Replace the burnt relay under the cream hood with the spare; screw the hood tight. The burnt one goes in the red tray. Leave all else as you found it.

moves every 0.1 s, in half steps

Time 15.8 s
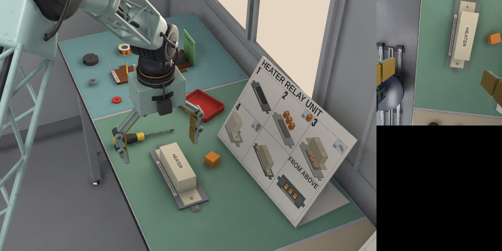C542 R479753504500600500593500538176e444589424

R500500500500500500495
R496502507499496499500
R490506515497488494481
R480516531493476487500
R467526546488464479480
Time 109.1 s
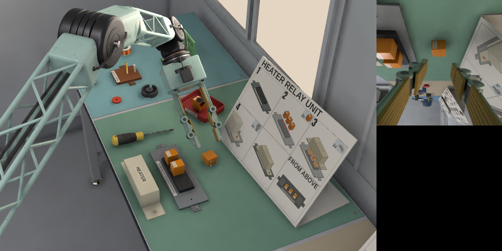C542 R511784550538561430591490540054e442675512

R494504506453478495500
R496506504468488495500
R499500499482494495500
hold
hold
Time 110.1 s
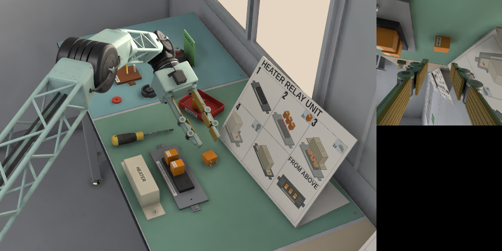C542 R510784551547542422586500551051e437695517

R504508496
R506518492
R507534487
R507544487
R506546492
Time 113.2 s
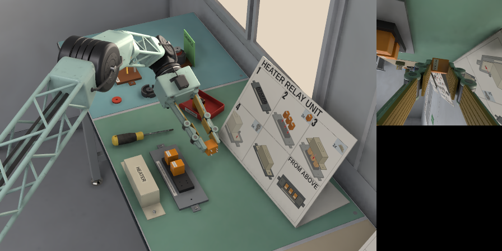C542 R511787548547542422586500552034e438693516

R497496494507500518500
R496490487514502534500
R495486483520504547500
R495482477529506556500
R495482474537508559500
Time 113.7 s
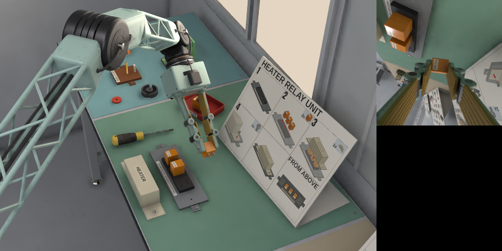C542 R510785543527566430581523554034e446673510

R493482473541510557500
R493484473543510556500
R493484470546512553500
R493484467549514550500
R491484464553516546500
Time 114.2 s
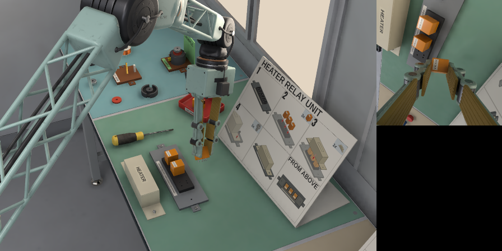C542 R508781535486591461571536560034e464641488

R489486463556520541500
R485484462557526533500
R482484459556530526500
R481484457551530515500
R479486459544530508500
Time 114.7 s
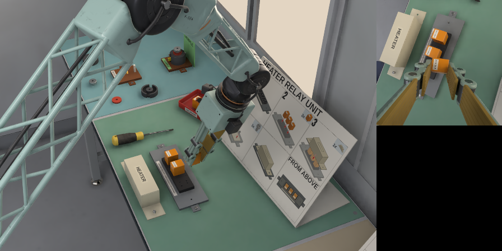C542 R502778524464592514579522558034e477615459

R478486463535530499500
R477486464527528491500
R475492466519524485500
R478518471509518483500
R482544478503512486500
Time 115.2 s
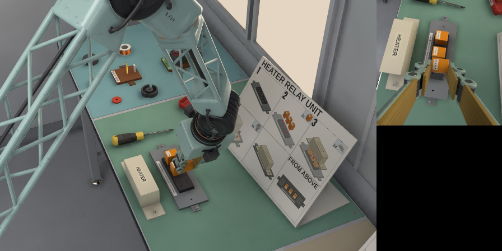C542 R496780516480590540591502541034e473599444

R490552487500506492500
R496544493
R499528499
R500516500
hold
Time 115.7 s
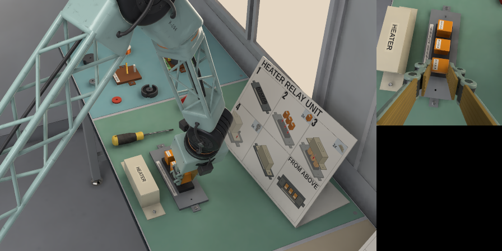C542 R495788514483590540592500540034e475604448

hold
hold
R499502501496502499500
R499504501494502497500
R499502501496502499500
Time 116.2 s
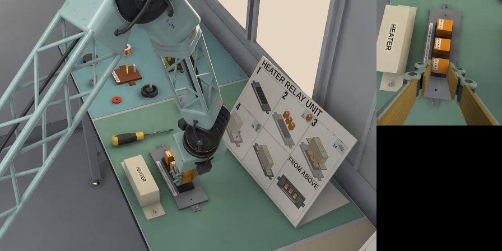C542 R495789515484591538592500539034e474604449

R500502500
R500506500
R500510500
R500512500
R501514499
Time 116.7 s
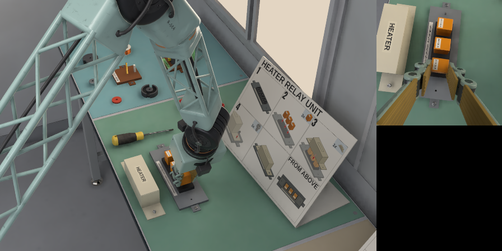C542 R495790515484591538592500539034e474605450

R501516499
R501520499
hold
R500518500
hold
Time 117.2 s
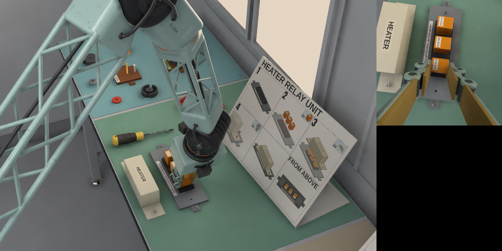C542 R495792515484591538592500539034e475606450

hold
R501508499
R501504499
R501500499
R501496499
hold
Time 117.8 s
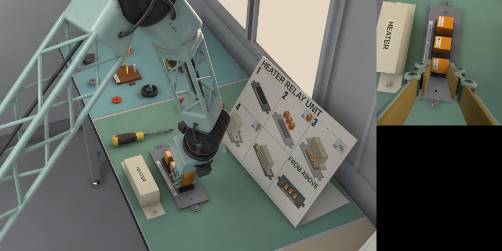C542 R495792515484591537592500539034e475606451

hold
R501496499500500500518
hold
hold
hold
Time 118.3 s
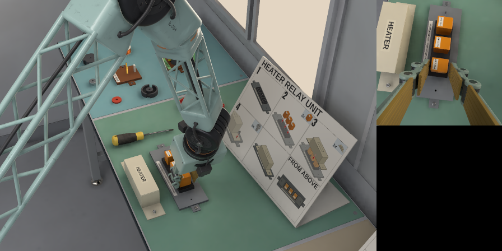C542 R495791515484591537592500539051e475606450

hold
hold
hold
hold
R500488500
R500470500
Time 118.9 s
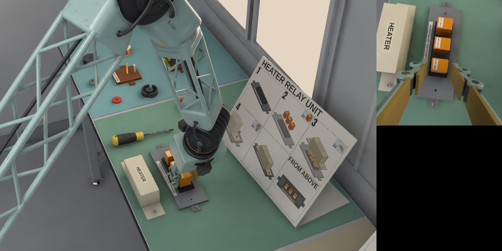C542 R495789515484591537592500539052e474605450

R499444499
R492430500497500500506
R469448499487500501500
R446480502479498501512
R438500505473498498500
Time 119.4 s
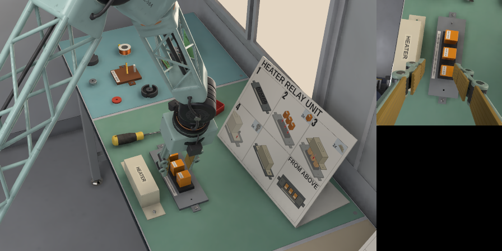C542 R487778515484595528592504539064e464595447

R436504500472498497505
R435508499473498492500
R435510499475498488505
R436506500476498484500
R441506502478498483500
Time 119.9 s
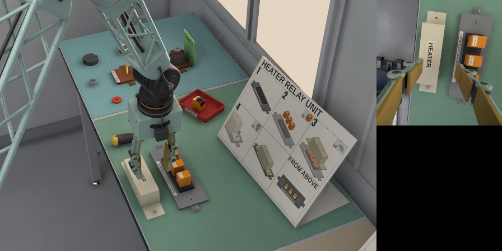C542 R471779515494600507592503539074e447593458

R452504502483498486500
R470504501490498490500
R486502500
R493502501499500499503
hold
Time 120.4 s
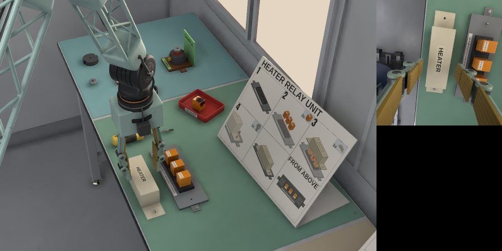C542 R465780515501600500592499539074e437593463

hold
hold
hold
R500506500
R500516500
R500528500
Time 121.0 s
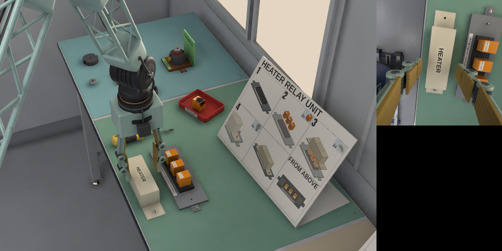C542 R465781515500600500592499539077e438594464

R499536499
R499538499
R500532500
R500522500
R500514500
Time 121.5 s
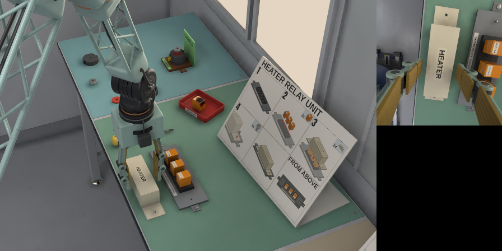C542 R465790515500600500592500539077e440600469

R500506500
hold
hold
R500500500500500500460
R500500500500500500460
R500500500500500500460
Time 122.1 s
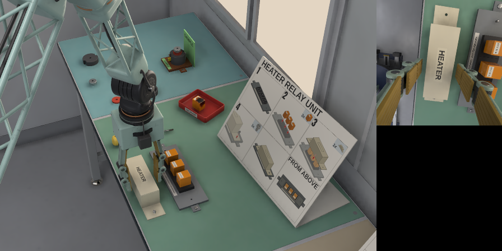C542 R465791515500600500592500539073e441600469

R500500500500500500460
R500500500500500500460
R500500500500500500490
R500494500500500500490
R500484500500500500490
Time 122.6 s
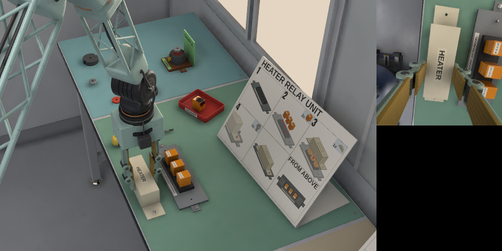C542 R465791515500600500592500539053e441600469

R500468500
R500448500
R500434500
R500430500
R500444500
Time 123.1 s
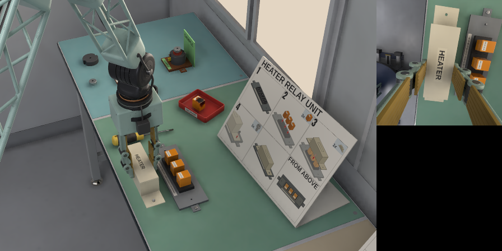C542 R465776515501600501592499539053e436590461

R500462500
R500480500
R500494500
hold
hold
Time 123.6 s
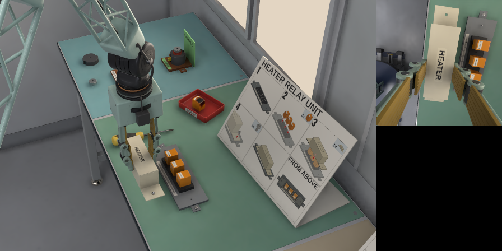C542 R465771515500600500592500539053e435587458

hold
R514498506
R531498515
R558500525
R579502535
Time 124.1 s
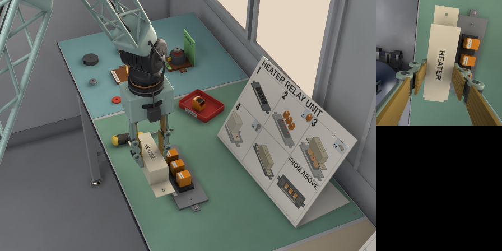C542 R474771519500600500592500539053e438590459

R593500541
R591506540
R563528528
R529554513503500494500
R508558503
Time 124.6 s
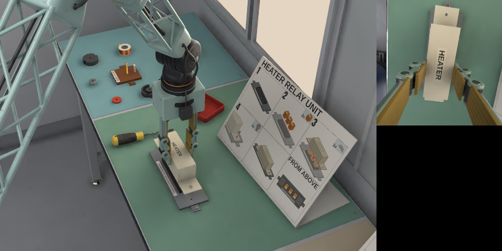C542 R490779526499600499592501539053e451601464

R500548500
R497532500
R500516500
hold
R499500499
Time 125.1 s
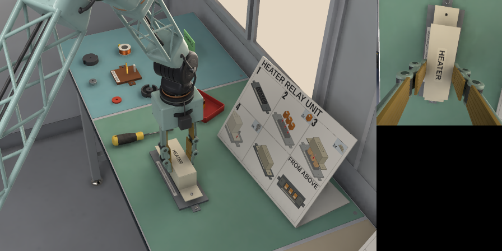C542 R490785526501600500592499539053e452605468

hold
hold
R500502500
hold
R500504500
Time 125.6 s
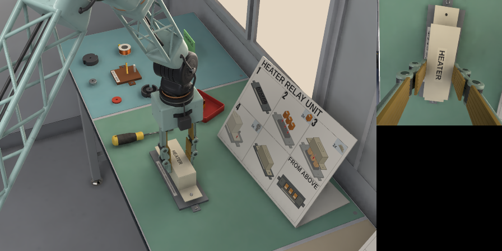C542 R490785526501600500592499539053e452605468

R500504500
R500508500
R500512500
R500514500
R500512500
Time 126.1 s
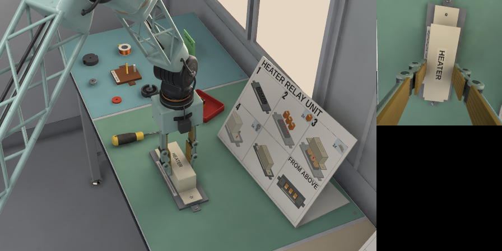C542 R490788526501600500592499539053e453607469

R500508500
R500504500
R500502500
hold
hold
hold
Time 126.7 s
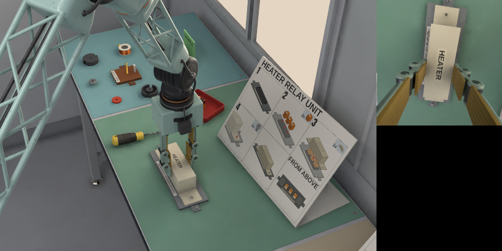C542 R490789526501600500592499539053e453607469

R500502500500500500520
hold
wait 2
R500500500
hold
hold
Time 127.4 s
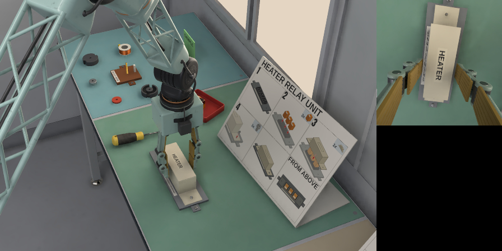C542 R490789526501600500592499539074e454608470

hold
R500488500
R500472500
R500446500
R496432504499496499497
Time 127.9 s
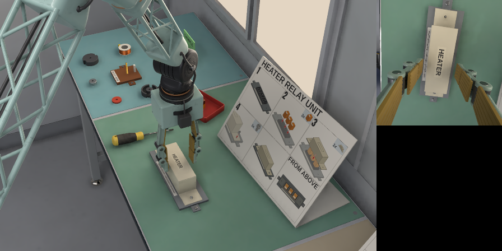C542 R490781526501600500592499540074e452604467

R473440518490480490500
R448462536482460478494
R436482548476452470500
R434490547474450467497
R436500546475450466500
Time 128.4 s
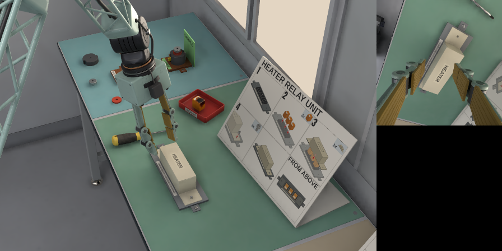C542 R476773536524596488569492572064e431600474

R434506547478448463497
R434508547479450461500
R434512547481450460497
R434516547484448460500
R433520546487446460496
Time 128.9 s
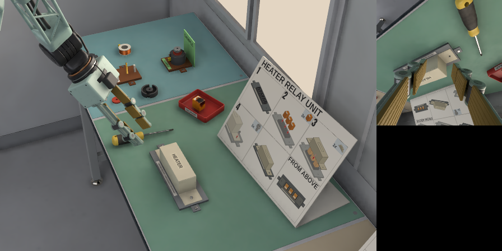C542 R459776549560580493523491597055e403608489

R433526548489446463500
R431532550491446464497
R436534548493446467500
R436536546495448472500
R449530533498460480500
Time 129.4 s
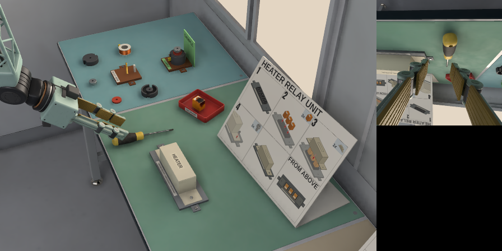C542 R442783561577560520475500597051e380622500

R467520521500474489500
R484512510
R496504504501496499500
R500502500
hold
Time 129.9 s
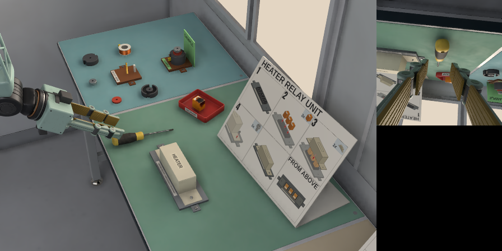C542 R439785563578557527467500594051e376626502

hold
hold
R504508501
R508516503
R511530506
R510540504
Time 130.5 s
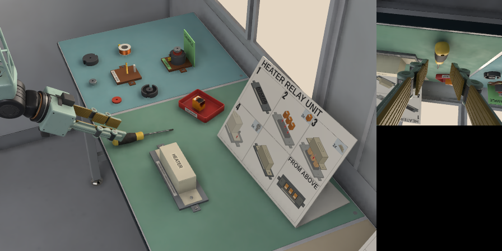C542 R440789564577557527467500594051e377629504

R507542504
R503536500
R500526500
R500516500
R500508500
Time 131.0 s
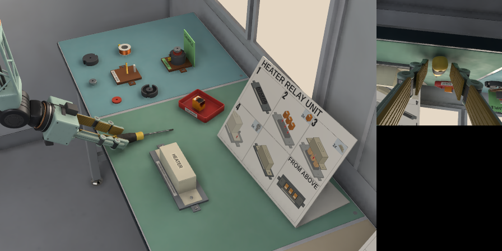C542 R441798564578557527467500594051e377636508

hold
hold
hold
R500500500500500500460
R500500500500500500460
R500500500500500500460
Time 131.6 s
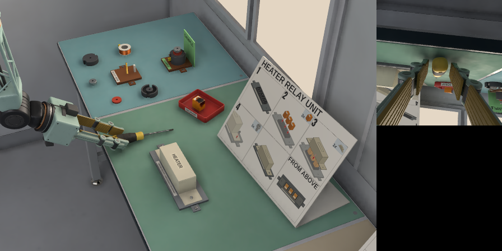C542 R441798564578557527467500594043e378636508

R501500499500500500460
R500500500500500500467
hold
R500494500
R500486500
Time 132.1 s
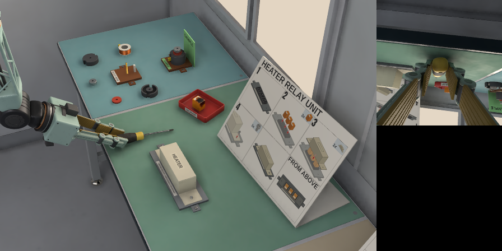C542 R441798564578557527467500594032e378636508

R500470500
R500456500
R500452500
R500464500
R500480500
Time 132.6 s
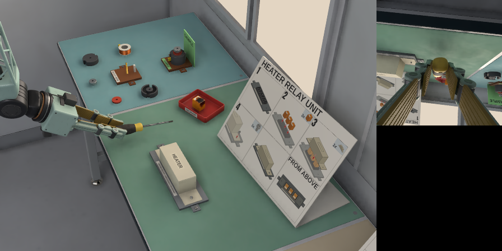C542 R441788564577558527467500594032e378627503

R500492500
hold
hold
hold
R500492497497504500500
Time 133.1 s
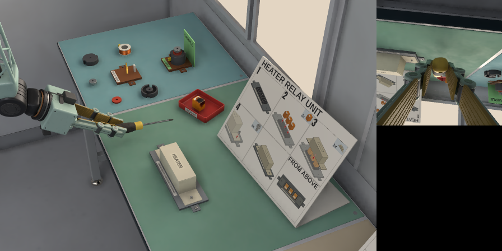C542 R441787564577557527467500594032e378627503

R500480494494512503500
R503462489491522508500
R507446487490532515500
R514432486493536524500
R523426486494538531500
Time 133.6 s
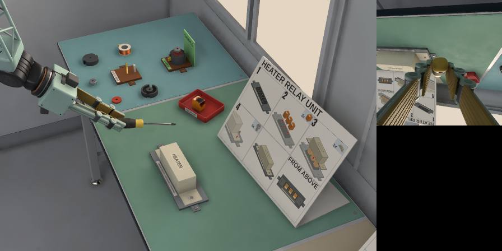C542 R443775561574566506488504599032e382617497

R534422481495536538500
R543420478499536542500
R554418473505534545500
R563422467508532548500
R569428459509530547500
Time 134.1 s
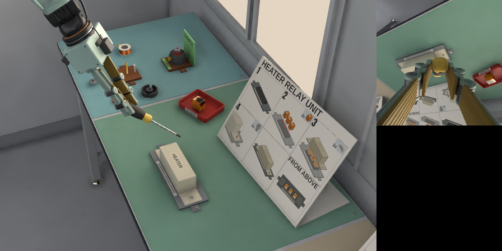C542 R455754554542590488519505598032e405598479

R570436454511528545500
R570446452515524541500
R570454449516524540500
R569460442516524537500
R568468437516522534500
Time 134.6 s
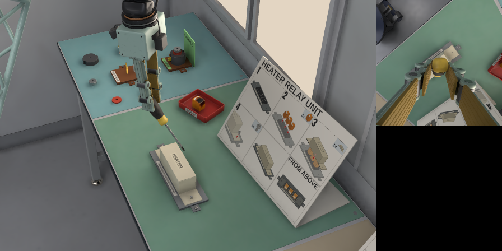C542 R474740541504600496540503592032e430586458

R565474435518522533500
R563480433519524531500
R561484430519524529500
R559490426521524527500
R557494420521526524500
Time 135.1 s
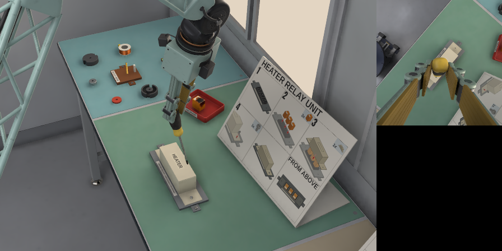C542 R490735522477596517559500581032e449581438

R554506417521528524500
R548516415521528524500
R538538433517524517500
R521560458510514510500
R507566482500506503500
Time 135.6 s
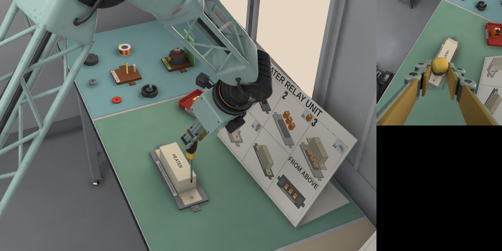C542 R501743503467585541575498566032e466582423

R502552493
R499530499
R499516501
R500508500
hold
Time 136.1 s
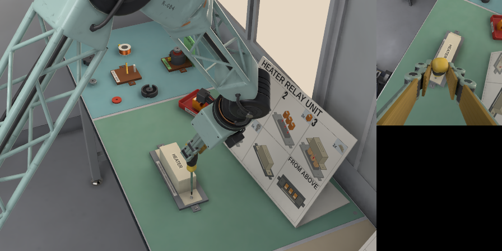C542 R501752503467586539576499565032e470586426

hold
hold
R500500500
R500502500501500501500
R501504499
R501506499
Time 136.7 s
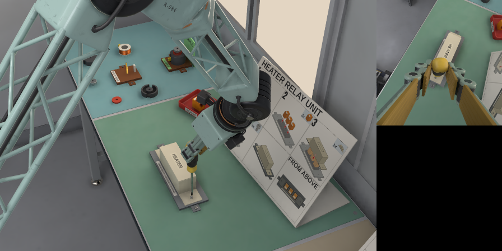C542 R502752502467586540576499565032e471587426

R500508500
R499508501
R497508503
R497508503
R499506501
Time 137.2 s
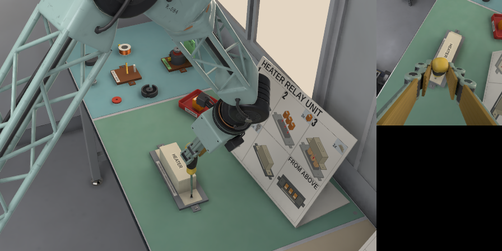C542 R501754503467586540576499565032e472588427

hold
R500504500
hold
hold
R500504500497500497500
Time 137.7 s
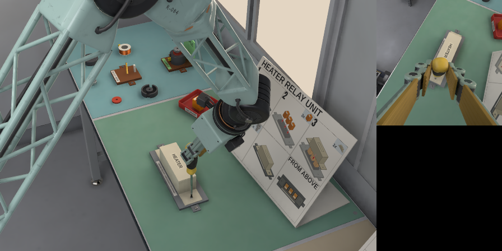C542 R501754503467586540576499565032e472588427

R499504501494498494500
R499502501489498488500
R497502503483498483500
R497502503481496480500
R499502504479496478500
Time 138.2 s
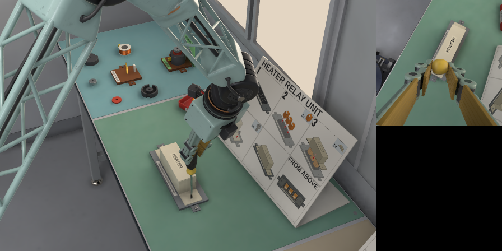C542 R501754503475593527574500567032e465585430

R499502504481496480500
R497502503482496478500
R496504504482496478500
R497504506481498477500
R500504506481498477500
